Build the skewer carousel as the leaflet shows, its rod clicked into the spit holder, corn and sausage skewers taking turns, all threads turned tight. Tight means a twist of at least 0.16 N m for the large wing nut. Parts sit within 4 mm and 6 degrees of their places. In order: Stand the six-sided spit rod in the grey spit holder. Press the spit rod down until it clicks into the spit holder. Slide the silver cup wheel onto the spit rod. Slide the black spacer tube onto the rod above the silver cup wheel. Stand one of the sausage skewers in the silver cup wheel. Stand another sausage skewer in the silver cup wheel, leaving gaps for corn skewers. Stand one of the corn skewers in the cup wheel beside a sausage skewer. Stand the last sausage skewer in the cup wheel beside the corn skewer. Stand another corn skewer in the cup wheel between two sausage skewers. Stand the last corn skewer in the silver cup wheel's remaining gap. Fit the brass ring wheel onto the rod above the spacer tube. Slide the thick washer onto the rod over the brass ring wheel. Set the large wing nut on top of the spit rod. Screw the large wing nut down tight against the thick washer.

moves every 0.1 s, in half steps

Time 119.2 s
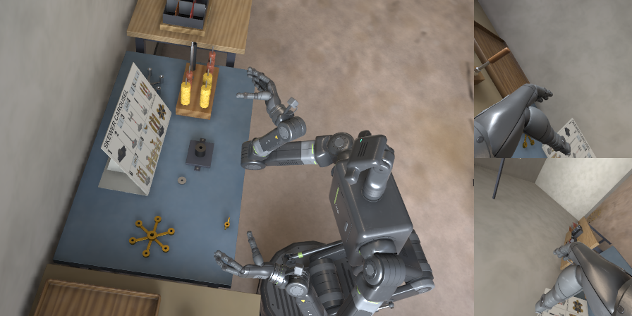C554 R541793535406496533533495594096t515488623i521606624m504606625r487607622l472604602e559869517 L537838411441483579580502560096t515512623i521394624m504394625r487393622l472396602e628907363

R502498499 L502498499
Rm500498500
Ri498500500m500481499r500489501l500498501
Ri496500500m500456485r500458494l502476507
Ri495500500m502444462r502436467l506446496
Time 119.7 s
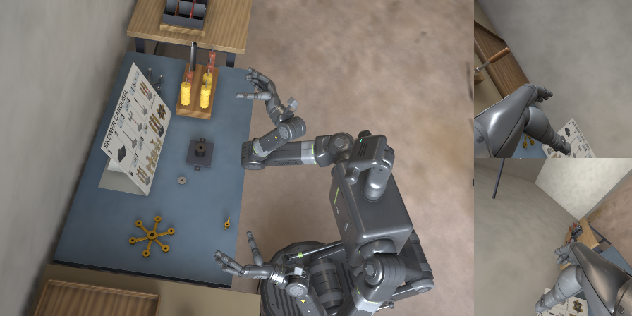C554 R541793535406496533533495594087t515488623i518605624m504574618r487579621l473591608e559869517 L536838411441483579580501560096t515512623i521394624m504394625r487393622l472396602e628907363

Rm502457456r503447447l507438468
Ri498500500m502481467r502475452l504461454
Rm501495486l501487464
Rm500498493l501500483
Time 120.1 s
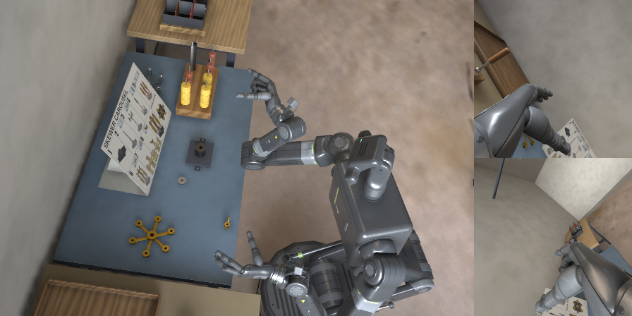C554 R541793535406496533533495594072t515488623i516605624m506544579r490540568l478539566e559869517 L536838411441483579580502560096t515512623i521394624m504394625r487393622l472396602e628907363

Rm500500495l501500495
R504496500r500500499l501500496
R506492504502502504500l500500498
R508484510504506509500
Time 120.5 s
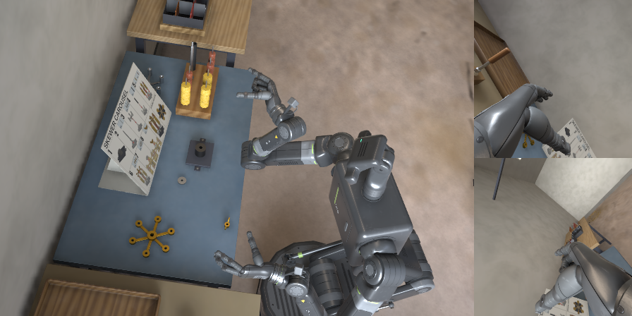C554 R542792535406494533534495594072t515488623i516605624m506544574r490540566l478539560e559869517 L536838411441483579580502560096t515512623i521394624m504394625r487393622l472396602e628907363

R511476515505508517500
R514464518510512524500e508502531
R518454518513514531500e511502543
R525446518517514536500e514500550
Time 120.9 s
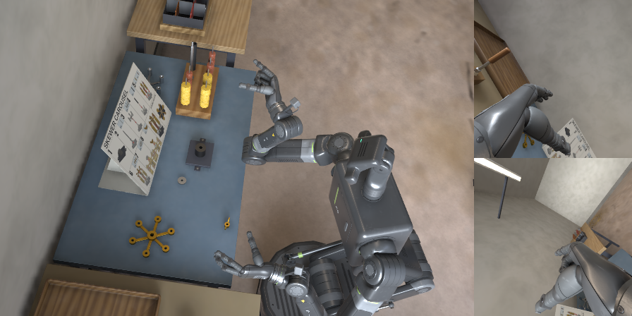C554 R544784539411476540542495591072t515488623i516605624m506544574r490540566l478539560e560869523 L536838411441483579580501560096t515512623i521394624m504394625r487393622l472396602e628907363

R528438515522512543500e518502555
R532430509528512547500e523500562
R534424499536510550500e526498569
R537422485543504552500e533496575
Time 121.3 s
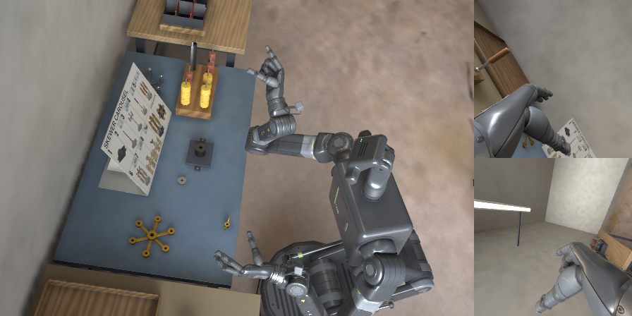C554 R550771541425447539550493586072t515488623i516605624m506544574r490540566l478539560e564869534 L537837411441483579580502560096t515512623i521394624m504394625r487393622l472396602e628907363

R535424468551498550500e539494579
R530426451559490549500e545488583
R521436435566484544500e550484585
R511448422573476535500e555478587
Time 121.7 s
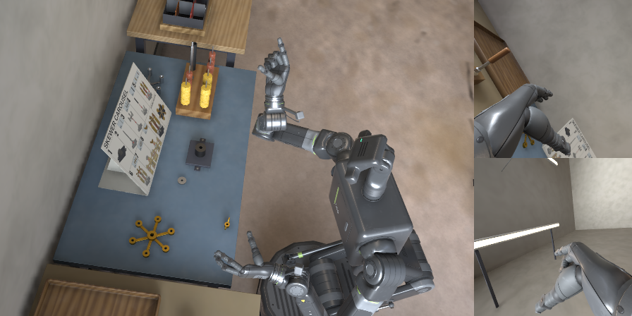C554 R556756531446416509550477583072t515488623i516605624m506544574r490540566l478539560e572867550 L537838411441483579580502560096t515512623i521394624m504394625r487393622l472396602e628907363

R499466409577468525500e561472585
R486486402580462510500e567464583
R471506397582458494500e572456581
R456530399584456478500e577450577
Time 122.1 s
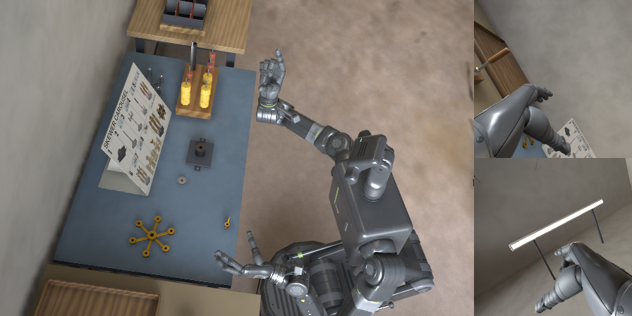C554 R553754508459426447531434568072t515488623i516605624m506544574r490540566l478539560e584860565 L537837411441483579580502560096t515512623i521394624m504394625r487393622l472396602e628907362

R442556407583458459500e582444572
R432578424577464445500e583436565
R423596445571470430500e585430558 L502498499
R421610472561480421500e582424546
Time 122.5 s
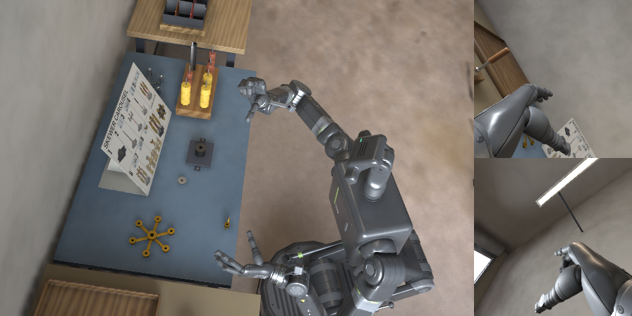C554 R538772493458479412486405529072t515488623i516605624m506544574r490540566l478539560e599848578 L537837411441483579580502560096t515512623i521394624m504394625r487393622l472396602e628908363

R423618497550490412500e581420538
R429624523542502407500e579420530
R437622547535514406500
R448616567527524409500
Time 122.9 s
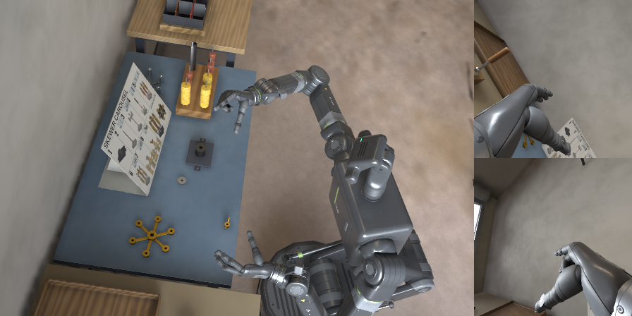C554 R525798499459529413432427507072t515488623i516605624m506544574r490540566l478539560e614834584 L537837411441483579580502560096t515512623i521394624m504394625r487393622l472396602e628908363

R459606584519534414500e565422506
R472594596513542421500e558428500
R484580602510548429500e552434496
R494566602507550439500e544438491
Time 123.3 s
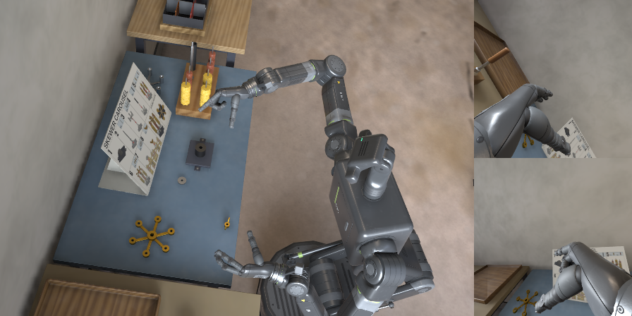C554 R519818519460557428409469527072t515488623i516605624m506544574r490540566l478539560e626820584 L537837411441483579580502560096t515512623i521394624m504394625r487393622l472396602e628907363

R502554599504550446500e539446488
R508540594503548455500e534450488
R513530583503544464500e527456487
R516520569504538472500e523462488
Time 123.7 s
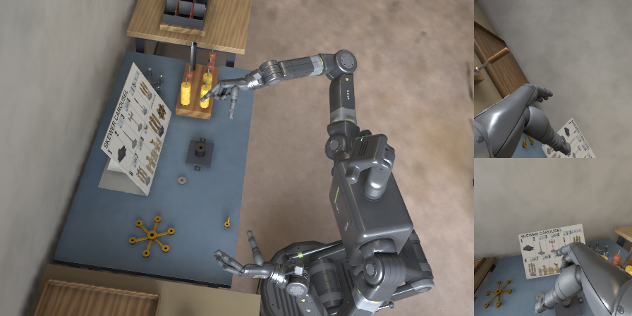C554 R521826537457570442416493554072t515488623i516605624m506544574r490540566l478539560e633810582 L537837411441483579580502560096t515512623i521394624m504394625r487393622l472396602e628907363

R514514555502532480500e517472489
R510506539503524486500e512480493
R508504525501514491500
R505500511500506496500
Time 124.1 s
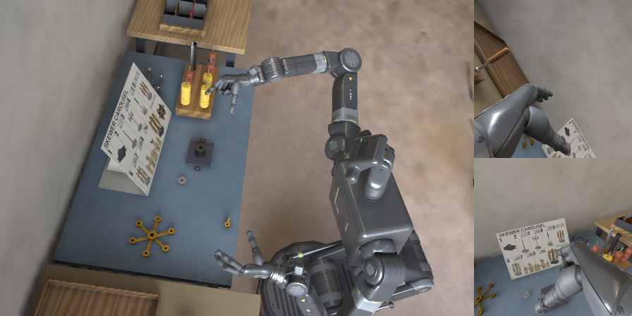C554 R523828545456574449425500566072t515488623i516605624m506544574r490540566l478539560e636805581 L537837411441483579580502560096t515512623i521394624m504394625r487393622l472396602e628907363

hold
hold
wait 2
R500498496
R500496494
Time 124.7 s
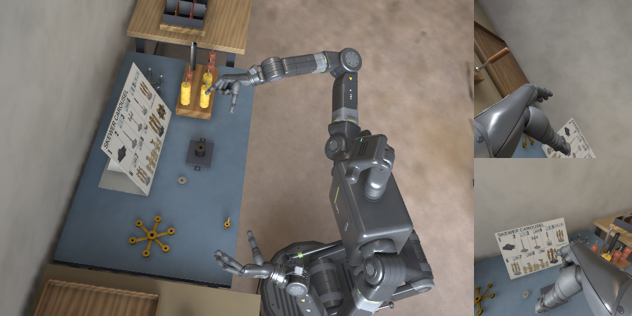C554 R523828545456574449425501566072t515488623i516605624m506544574r490540566l478539560e636805580 L537837411441483579580502560096t515512623i521394624m504394625r487393622l472396602e628907363

hold
hold
hold
B500499501
B499493505
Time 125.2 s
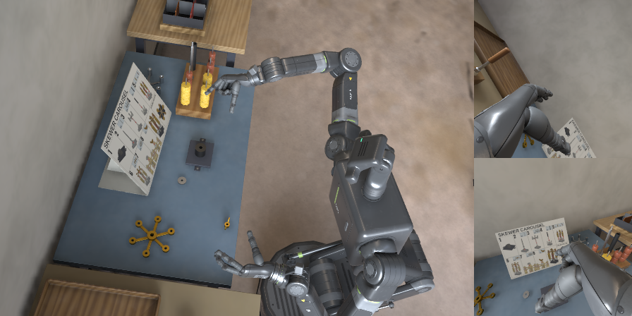C554 R523828545456574449425501566072t515488623i516605624m506544574r490540566l478539560e635805581 L537837411441483579580502560096t515512623i521394624m504394625r487393622l472396602e628907363

B498484513
B497473521
B496463529
R500502506500500500500 B495454535
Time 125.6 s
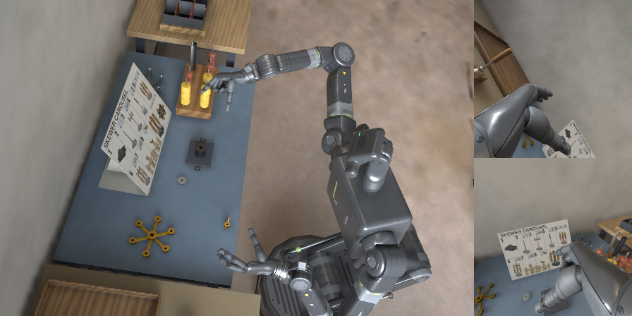C554 R517827547459574447421500562072t515488623i516605624m506544574r490540566l478539560e628805589 L539837414437482576577501564096t515512623i521394624m504394625r487393622l472396602e632907372

B494448541
B494443544
B494438548
B494436550
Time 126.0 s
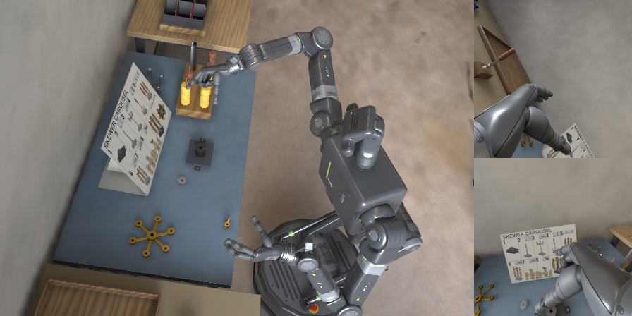C554 R506828552465574443415500553072t515488623i516605624m506544574r490540566l478539560e609805609 L542837422429483568569502572096t515512623i521394624m504394625r487393622l472396602e641907393

B494437550
B494438548
B494442545
L501500494 B494446542
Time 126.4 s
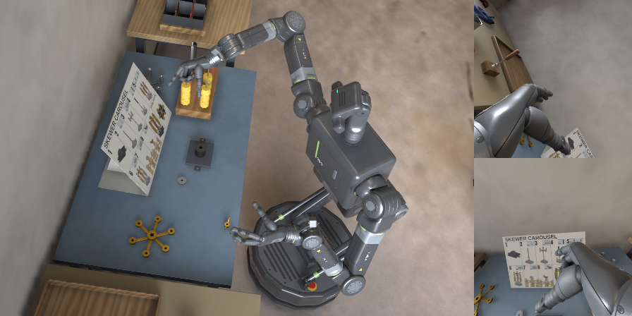C554 R489828557475574438408500538072t515488623i516605624m506544574r490540566l478539560e585805627 L545837435419483556557502582096t515512623i521394624m504394625r487393622l472396602e647907418

B495453537
B496461530
B497471523
B497481515
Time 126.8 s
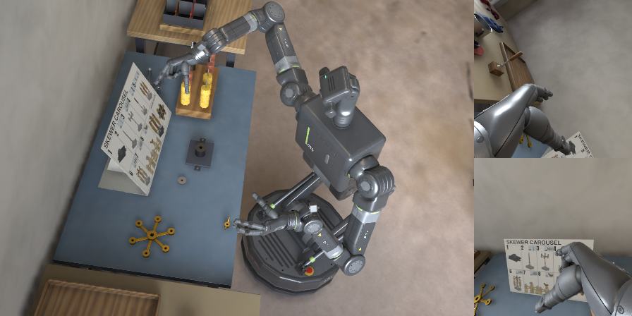C554 R480828559480574436405500530072t515488623i516605624m506544574r490540566l478539560e567805637 L546837442414483549549502587096t515512623i521394624m504394625r487393622l472396602e650907435

B498491508
hold
hold
hold
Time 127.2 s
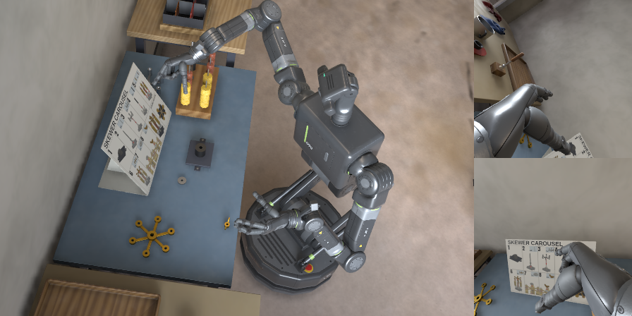C554 R478828558481574436404500528072t515488623i516605624m506544574r490540566l478539560e565805638 L547837443413483547547502588096t515512623i521394624m504394625r487393622l472396602e650907437

hold
hold
hold
hold
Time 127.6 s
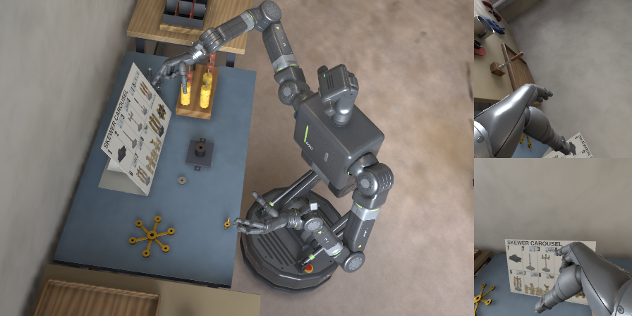C554 R478828558481574436404500528072t515488623i516605624m506544574r490540566l478539560e565805638 L547837443413483547547502588096t515512623i521394624m504394625r487393622l472396602e650907437

hold
R503496512500496500500t500504501i499496501 L500502504496504498500
R507494530500492500500t500510501i499491501 L495506512492508496500
R511490561500486500500t500511501i500489501 L491510524486516491500
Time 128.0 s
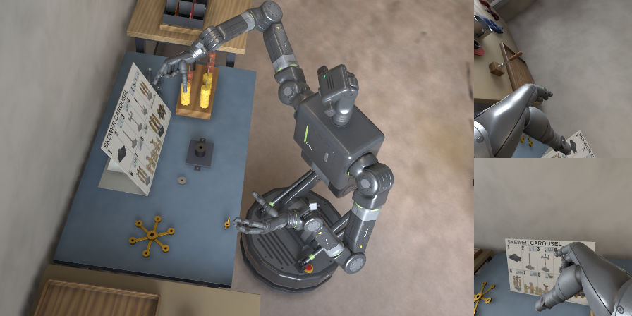C554 R478828560482574435404500527069t515490624i515603625m506544574r490540566l478539560e567806639 L547838443414484549549503587096t515512623i521394624m504394625r487393622l472396602e650906435

R518486585500482500500t500513500i500487500 L489516532481522487500
R522484601502476500500t500512500i500487500 L486518537475526483500
R523484607502474500500t500513500i500487500 L486520539473528483500
R521490609502472500500t500514500i500487500 L484520541473530483500
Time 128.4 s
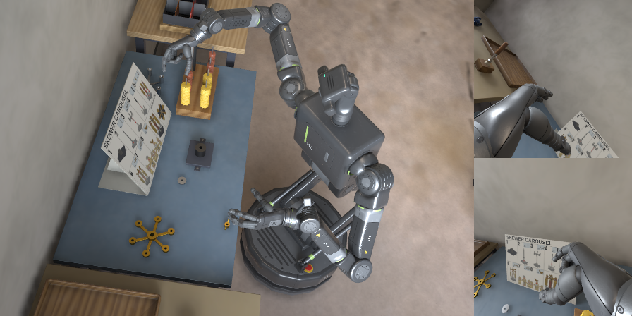C554 R482825579492574434401500512042t515507624i515584625m506544574r490540566l478539560e577813644 L544842452423502564564510576096t515512623i521394624m504394625r487393622l472396602e651898423

R521496607502474500500t500513500i500488500 L484522539475528481500
R519508603502474500500t500511500i500488500 L484520539475528481500
R520518599502474500500t500509500i500493500 L484520539475528483500
R520534597502472500500t500507500i500496500 L484520541473530483500
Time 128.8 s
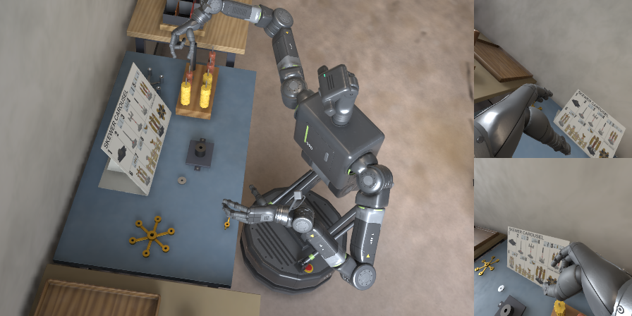C554 R486826600504574433400500494021t515521624i515571625m506544574r490540566l478539560e580820647 L541847461438522575578513561096t515512623i521394624m504394625r487393622l472396602e648887412

R520544595502472500500t500502500i500496500 L482520543473528483500
R518554595502474500500t500503500i500497500 L482520543473528483500
R518556593502474500500t500503499i500496499r500501499 L482520543475528483500
R518558589502474500500t500501500i500499500 L482520543475528483500
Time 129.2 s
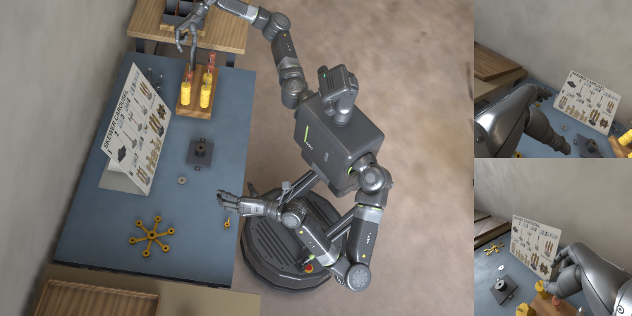C554 R490837619516575435403500477015t515526624i515568625m506544574r490540566l478539560e579826647 L538852470457543579590513542096t515512623i521394624m504394625r487393622l472396602e639877406

R516556581502476502500t500503499i500497499 L482520543475528483500
R513554569502480502500t500506499i500493499m500500498r500500498l501501498 L482520543475528483500
R512548555502484500500t500501500i500499500m500500501r500500501l501500500 L484520543475528483500
R508540538502488500500t500505499i500496499m500500499r500500499l501500499 L484520543475528483500
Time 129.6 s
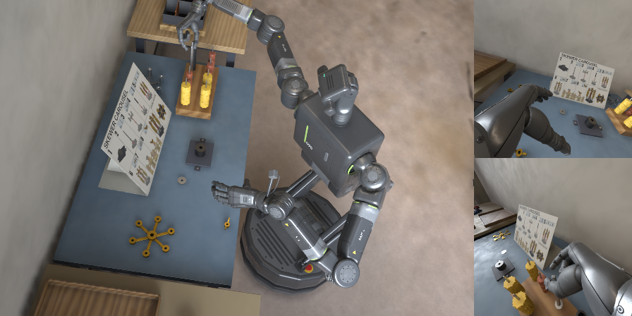C554 R493846633523575438407499464009t515530623i516563624m506544573r490541565l479539559e574829646 L536857478476558578597508524096t515512623i521394624m504394625r487393622l472396602e626870406

R507532522502492500500t500496501i500504501m500500502r500500501l500500501 L484518541477526485500
R504520510502496500500m500500501 L489514532480520489500
R502512502 L493508522486512491500
R502502498 L498502508494506496500
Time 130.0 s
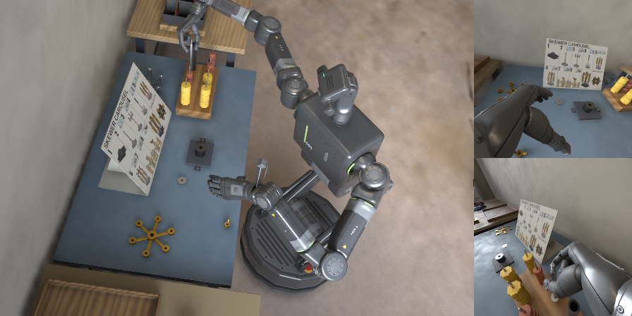C554 R494853637526575440408500460013t515527624i516566625m506544574r490540566l479539559e572830646 L533861485494571570600501508096t515512623i521394624m504394625r487393622l472396602e616865409

hold
L502500498
hold
hold
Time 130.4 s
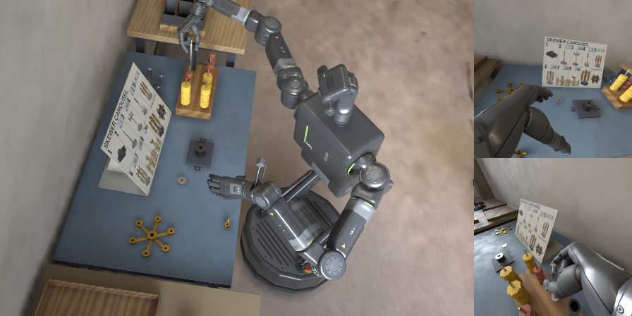C554 R494853637526575440408500460014t515526624i516567625m506544574r490540566l479539560e572830646 L533861486496572570600500506096t515512623i521394624m504394625r487393622l472396602e615864409

R502498500t500506500i500496500
R504496502
R504496500500502500500i500496500
Rt500504500i500495500
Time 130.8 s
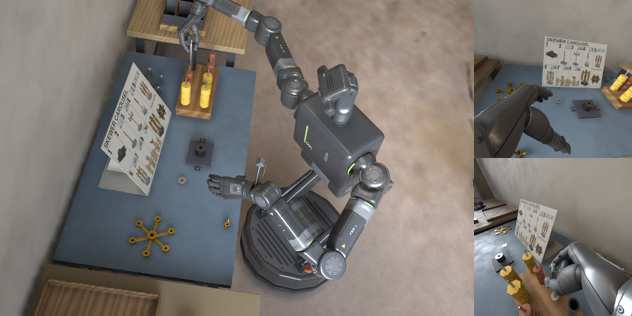C554 R494853638526575440408500460006t515532624i516563625m506544574r490540566l479539560e572830646 L533861486496572570600500506096t515512623i521394624m504394625r487393622l472396602e615864409

Rt500504500i500495500
Ri500495500
Rt499504500i500495500
Rt499504500i500495500
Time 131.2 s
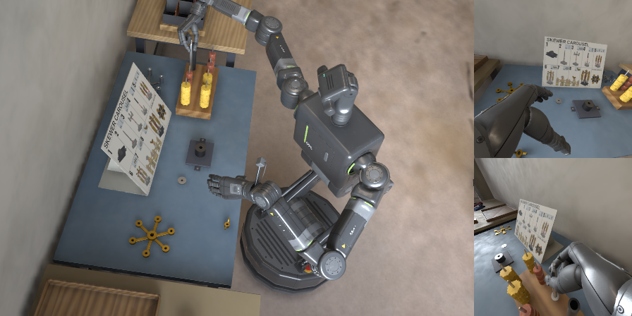C554 R494853637526575440408500461000t515536625i516557626m506544574r490541566l479539560e572830646 L533861486496572570600500506096t515512623i521394624m504394625r487393622l472396602e615864409

Rt499500500i501495500
Rt500499500i501494500
Rt500504499i501497499m500500499
R500496500t501509497i501494497m500500497r500500497l500500498
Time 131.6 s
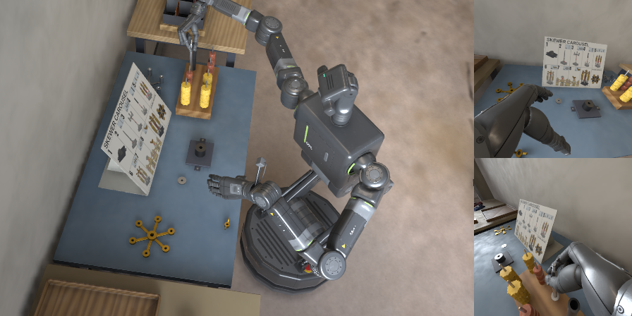C554 R494853637526575440408500461000t515536625i517552625m506544574r490540566l479539560e572830646 L533861486496572570600500506096t515512623i521394624m504394625r487393622l472396602e615864409

R502482498t500508498i500497498l501500497
R502462498t500507498i500497499m500500497r500500497
R500432498t500508498i500496499m500500497r500500497l501501497
R500408500t501508497i501495498m500500497
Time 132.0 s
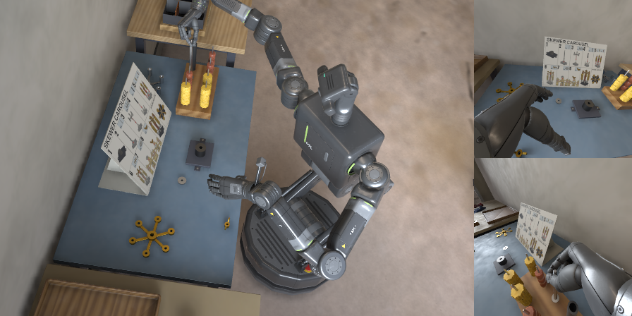C554 R494844638525575440408500461000t515540624i517551625m506544570r490540562l479540556e571828646 L533861486496572570600500506096t515512623i521394624m504394625r487393622l472396602e615864409

R500396498t501509497i501493497m500500497r500500497l500500498
R502396496t501510497i502491497m500500497r500501497l500500498
R502416494t501511496i502490496m500500497l500500498
R504454494m500500497r500501497l500501498
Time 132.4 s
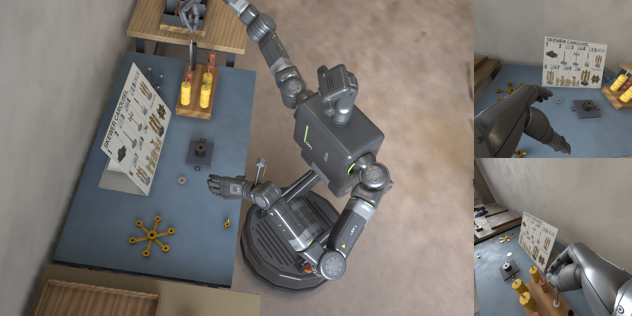C554 R494828637526576440408500461000t515541624i517551625m506544567r490541559l479540554e564824643 L533861485496572570600500506096t515512623i521394624m504394625r487393622l472396602e615864409

R502484496t501511496m500500497l500501498
Ri501490496r500501498
Rt501506498i500495498m500500497r500501498l500501498
Rt500501500i500499500m500501499r500501499l500501499
Rt500499500i500502500m500501501r500500501l500500501
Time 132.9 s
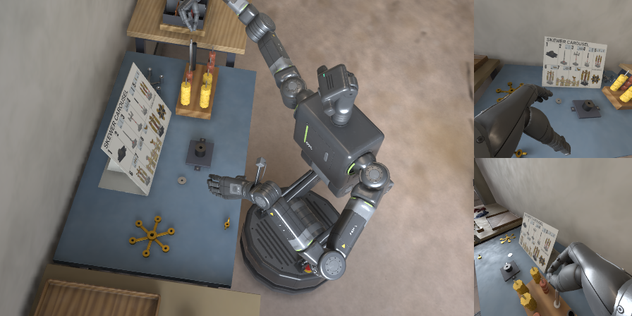C554 R494826637526575440408500461000t515540624i517552625m506544563r490542556l478542551e563824642 L533861486496572570600500506096t515512623i521394624m504394625r487393622l472396602e615864409

Rt500492500i499509501m500500504r500500504l501498503
Rt500487500i498515500m500499509r500498508l501498507
Rt500487501i498515501m500499505r500499505l501498507
hold
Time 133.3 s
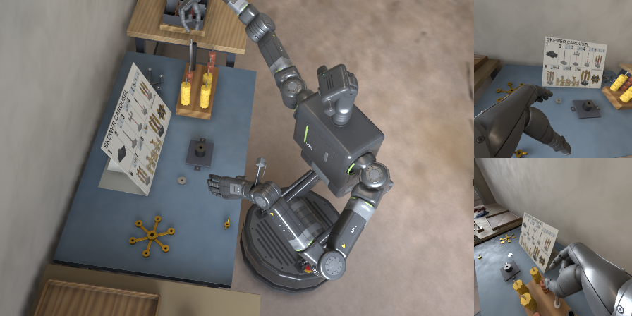C554 R494826637526575440408500461012t515528624i515566626m506544570r490541563l479539558e563824642 L533861486496572570600500506096t515512623i521394624m504394625r487393622l472396602e615864409

Rm500500502r500500502l500500502
Rr500499503l500500501
Rr500500502
Rm500500502r500500502
Rm500500502
R502506498m500500502
